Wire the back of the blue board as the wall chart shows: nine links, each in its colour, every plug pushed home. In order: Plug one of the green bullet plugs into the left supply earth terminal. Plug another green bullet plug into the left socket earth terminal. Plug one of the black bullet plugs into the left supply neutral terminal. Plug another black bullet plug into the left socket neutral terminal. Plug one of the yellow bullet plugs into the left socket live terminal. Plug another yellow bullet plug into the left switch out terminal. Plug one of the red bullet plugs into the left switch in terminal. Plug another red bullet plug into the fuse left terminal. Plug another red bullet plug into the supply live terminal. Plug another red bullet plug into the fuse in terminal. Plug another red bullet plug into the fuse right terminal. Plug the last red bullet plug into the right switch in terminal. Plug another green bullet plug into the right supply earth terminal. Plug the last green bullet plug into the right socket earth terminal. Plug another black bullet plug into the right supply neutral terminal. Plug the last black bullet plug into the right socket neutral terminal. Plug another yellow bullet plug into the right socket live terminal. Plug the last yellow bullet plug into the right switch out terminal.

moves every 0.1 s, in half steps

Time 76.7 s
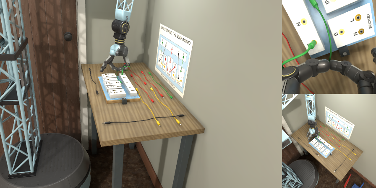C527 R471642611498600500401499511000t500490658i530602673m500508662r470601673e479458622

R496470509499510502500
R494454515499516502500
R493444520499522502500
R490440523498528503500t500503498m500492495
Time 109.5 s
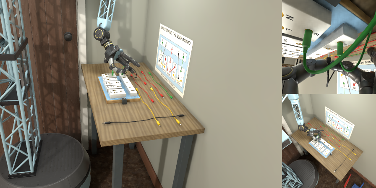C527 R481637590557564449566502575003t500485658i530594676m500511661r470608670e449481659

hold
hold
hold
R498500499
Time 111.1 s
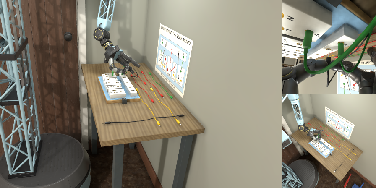C527 R481637590557565449566502575003t500485658i530594676m500511661r470608670e450481659

R500500500502500501500
R500504497502500504500
R499506494502500504500
hold
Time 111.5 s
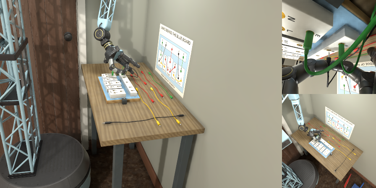C527 R481638589555566450566502575003t500485658i530594676m500511661r470608670e451481658

R500502497502500501500
R500504500
R500508500
R500510500
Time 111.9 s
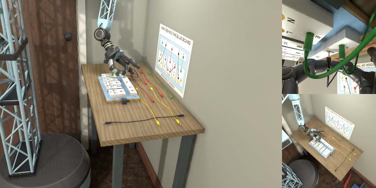C527 R481638589555567450566502575003t500485658i530594676m500511661r470608670e451481657

R500510500
R500510500
R500510500
R500510500
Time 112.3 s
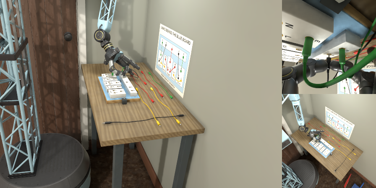C527 R481640589555567450566502575003t500485658i530594676m500511661r470608670e451483657

hold
R500504500
hold
R500504500
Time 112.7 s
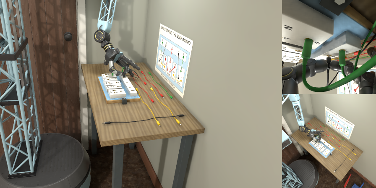C527 R481641589555567450566502575003t500485658i530594676m500511661r470608670e451484657

hold
hold
hold
hold
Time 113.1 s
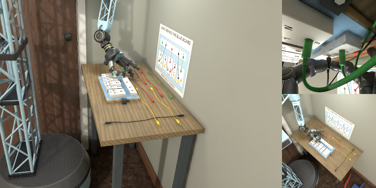C527 R481641589555567450566502575003t500485658i530594676m500511661r470608670e451484657

hold
Rt500514491i500503499m500477485r500501499
R500502500t500507495i500515493m500488492r500505496
Rt500498499i500524486m500501498r500510493
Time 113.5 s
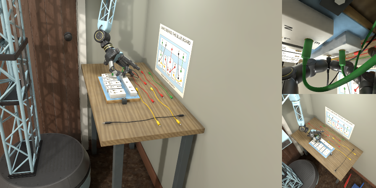C527 R481641589555567450566502575003t500485658i530598674m500511661r470607671e451484657

R500500500503500502500t500495500i500521487m500506499r500512491
R503492500512500514500t500495500i500516489m500507500
R505482496524502525500i500510492m500507501r500506495
R508478493533502532500m500503500r500505496e581406416
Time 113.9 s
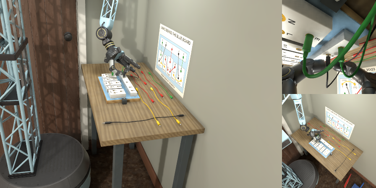C527 R481639589548576456566502575013t500481658i530622660m500517660r470616665e458476651

R506478492534502535500r500505496e580406403
R501482496524502525500m500499500e558434423
R501492498512502511500r500505496e528472459
R500498500r500505495
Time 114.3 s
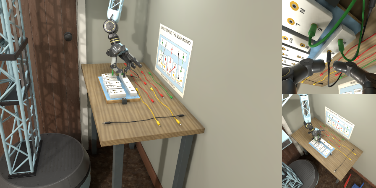C527 R481637589534589469567500575015t500480658i530624657m500518660r470620661e469463638

hold
Rr500504496
Rt500503500m500497500r500504496
Rt500505500m500495500
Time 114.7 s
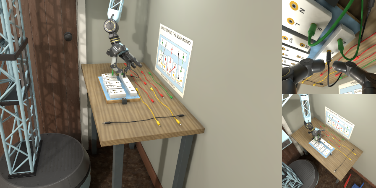C527 R481636589533589470567500574014t500480658i530624657m500517660r470620661e470462637

R499500502m500495500r500504496
Rt500504500m500495500
Rt500504500m500495500
Rt500504500m500495500
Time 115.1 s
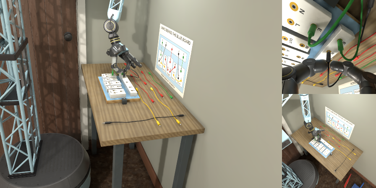C527 R481636589533589470567500574003t500485658i530624657m500511660r470620661e470462637

R498502499t500504500m500495500
R498506499t500504500
R500510500t500501499m500498499
R500514500t500507496i500496504m500488493r500502498
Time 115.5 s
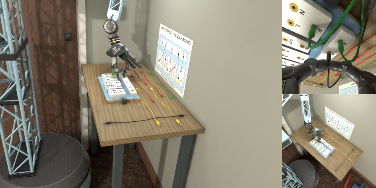C527 R481637589533589470567500574000t500488659i530624657m500509661r470620661e470463637

R500518500i500493506r500499500
R500520500t500505498i500493506m500491496r500499501
R503518500t500503498i500496503m500493497r500501499
Ri500497502
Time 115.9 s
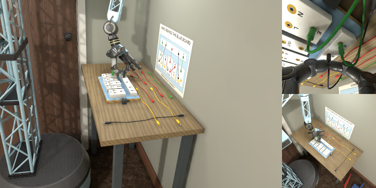C527 R481639589533589469567500574000t500487657i530618663m500509660r470616664e470465637

R501514498
hold
Rr500505496
R500510500t500502500m500496499r500503497
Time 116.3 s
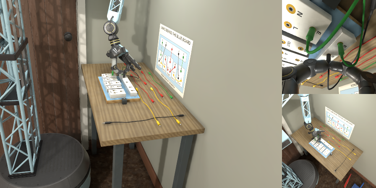C527 R481639589534589470567500574000t500487657i530616664m500509659r470615665e470465637

R500504500t500501500m500499500r500501500
R496492502t500499500m500501500r500499501
R490472507
R477444520503500500500t500498500i500501499m500502500r500501499
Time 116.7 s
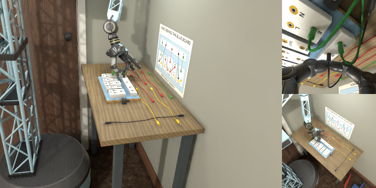C527 R480637590533589470567500574000t500486657i530616664m500510659r470615665e469462638

R462416537506502499500t500494500i500505496m500506500r500505496
R459410542512502497500t500494501i500507495m500507501r500507494
R470430533526504492500t500496501i500507495r500507494e521422446
R487452518538506489500i500504496r500505496e545456416
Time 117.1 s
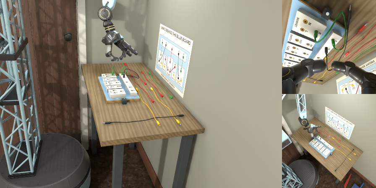C527 R473621597535591476568493573010t500482657i530621660m500515660r470620661e467444634

R496462515545508486500r500505496e548476416
R496472519549506484500i500502498m500501500e548504423
R496480519552504481500e547534438
R497488518554502481500e551558438
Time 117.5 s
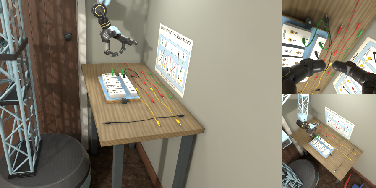C527 R472613602546588508568459561013t500481658i530621660m500517660r470623658e476443620

R498494516554498495500i500505496r500502498e557546408
R501496516549494512500
R504496515544492521500i500502498
R504498515540492530500
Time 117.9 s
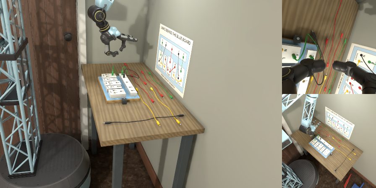C527 R472611607542582538570444545014t500481658i530625657m500517660r470623659e487448598

R505500516534494538500r500503497
R505500516529494542500
R506502519517500548500
R505504526503508552500e498466423
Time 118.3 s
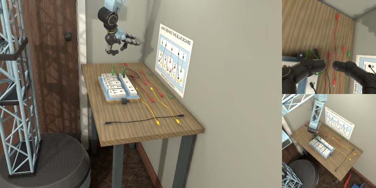C527 R471611611520582554581455537014t500481658i530625657m500517660r470622659e490442572

R506506529496512549500
R506510522494508538500
R506512509496504525500
R504508501499502512500
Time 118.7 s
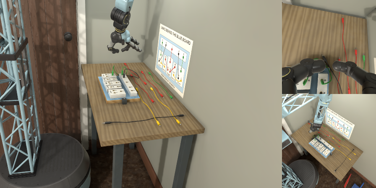C527 R472613617497586551594485531014t500481658i530625657m500517660r470622659e490441559

hold
hold
hold
R499504502502500491500t500497500m500502500
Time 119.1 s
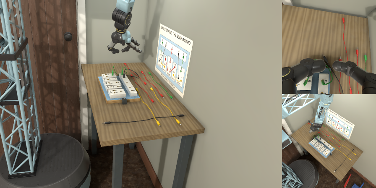C527 R472613617496586551594486531014t500481658i530625657m500517660r470622659e491441557

R496508505503498480500t500496500m500503500
R493514510508494466500m500503500
R493520510512490457500
R494524508512492451500
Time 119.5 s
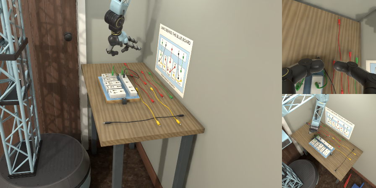C527 R471616619511582557587465534020t500477658i530625657m500520660r470622659e492447574

R494526511503502450500
R491528516494510451500
R489526514486516455500
R493522510479524464500
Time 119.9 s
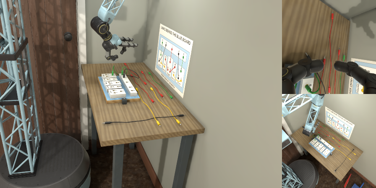C527 R471621622540574554572438531021t500477658i530625657m500521660r470622659e492465591

R494518508476528472500e490558557
R493518510473530480500e498556519
R496520509470532487500e502548497
R497522510468532493500e503546490
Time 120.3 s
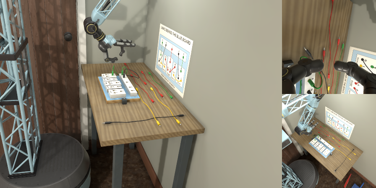C527 R470625623560575529569433529021t500477658i530625657m500521660r470622659e491476597

R497526510464524511500e508518469
R498534509463514532500e514488448
R504538508466508545500
R506540502473502550500e504462478
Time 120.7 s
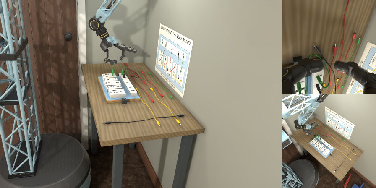C527 R470632624551586504580451534021t500477658i530625657m500521660r470622659e492475591

R505544504477500550500e502470487
R508552496481502546500e494484521
R509558492482502537500
R506550495488502523500e486510552
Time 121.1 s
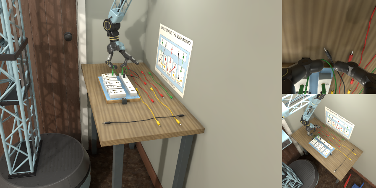C527 R471644623518597486591489540021t500477658i530625657m500521660r470622659e491472594

R502532497e490510537
R502514494
hold
hold
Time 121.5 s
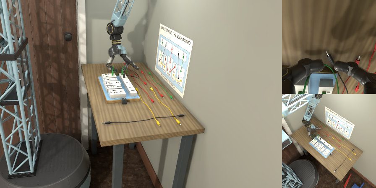C527 R471649622514598484592493539021t500477658i530625657m500521660r470622659e490474599

hold
R500502500
R502506501
R502510501
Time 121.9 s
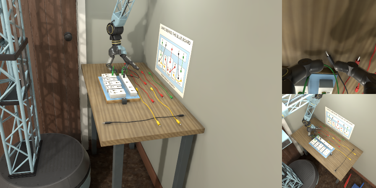C527 R471650622514598484592493539021t500477658i530625657m500521660r470622659e490475599

R503512500
R503510500
R500510500
R500512500
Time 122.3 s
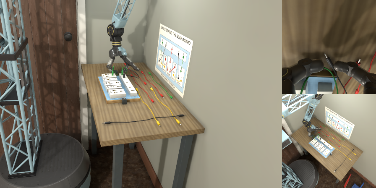C527 R472652622514598484592493539021t500477658i530625657m500521660r470622659e490477600

R500512500
R500510500
R500510500
R500510500
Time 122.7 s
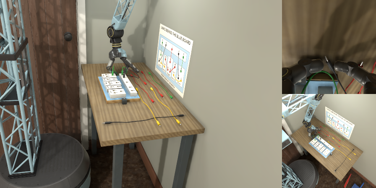C527 R472655622514598484592493539021t500477658i530625657m500521660r470622659e490479600

R500512500
R500510500
R500500500
hold
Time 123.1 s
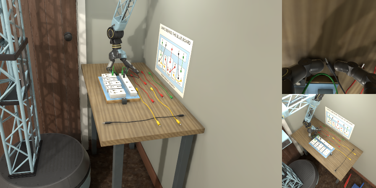C527 R472656622514598484592493539020t500477657i530625657m500521660r470622659e490480600

hold
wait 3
Rt500502501m500499500r500502498
R500500500499500502500t500505501m500496500
Rt500506500m500495500
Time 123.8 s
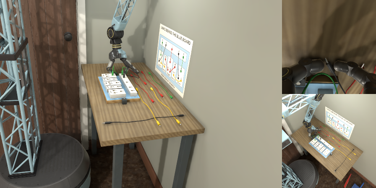C527 R472656622514598483592494539018t500479658i530625657m500520660r470622660e489480600

Rm500495500r500503497
Rt500504500m500495500
Rt500503500m500495500
Rt500503500m500495500
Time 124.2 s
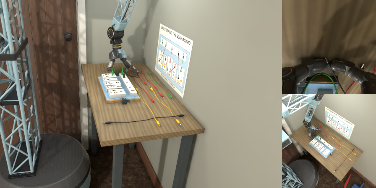C527 R472656622513598483592494539008t500483658i530625657m500514661r470621660e489480601

Rt500501498i500499501m500496497r500503497
R500496500i500496503m500496497r500502498
R500490500t500503498i500495504m500494497r500501499
R498484506i500494505r500499500
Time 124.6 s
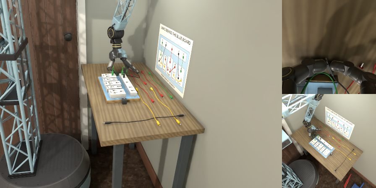C527 R472655622513598483592494539006t500483657i530621660m500513660r470619662e489479601

R496480509t500504498i500493505m500493497r500498501
R494482515t500504498i500492506m500493496r500498502
R494486518t500505498i500492506m500492496r500499501
R496492512i500492505
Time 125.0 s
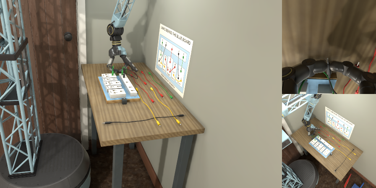C527 R471651625513598483592494539004t500484657i530613666m500511660r470614666e489476603

R499496504t500506497i500492505m500491495r500498501
Ri500492505m500490495r500497502
Rt500507496i500493504
Ri500494503m500489494r500495503
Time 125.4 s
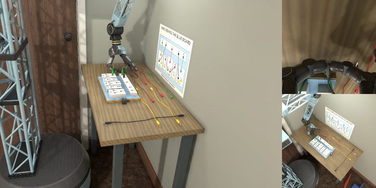C527 R471651626513598483592494539003t500485658i530604672m500511660r470612667e489475603

R499500502t500508496i500495502m500488493r500495503
R496500512498498499500i500497502m500487493r500495503
R492498527498494499500t500509495i500498501m500486492r500494503
R486496549493488500500i500498501r500494503e477504558
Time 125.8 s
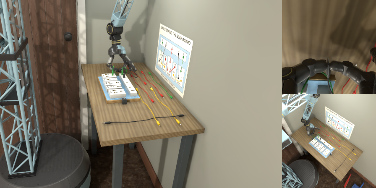C527 R470651627514598483591494540003t500485658i530600674m500511660r470607670e487475606

R482496564487484500500t500510494i500498501m500485491r500494503e467504578
R477500570492488497500m500484490r500494503
R477504570502494491500t500511494i500499501r500495503
R478508559514500485500m500483489r500496502
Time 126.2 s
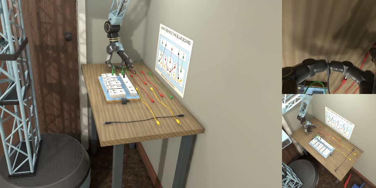C527 R466650641517596479587495548003t500485658i530598675m500511660r470600674e481477621

R485512546522504484500t500512493m500482489
R490516527517504490500m500481488
R496516512508502496500i500501499r500501499
R499510502t500513492m500480487
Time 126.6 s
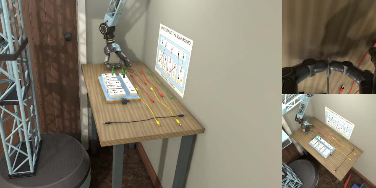C527 R463654650525596489587482545003t500485658i530597675m500511660r470597675e480482622

hold
Rt500514491m500479486
hold
R500500500t500510494i500499500m500484490r500499500
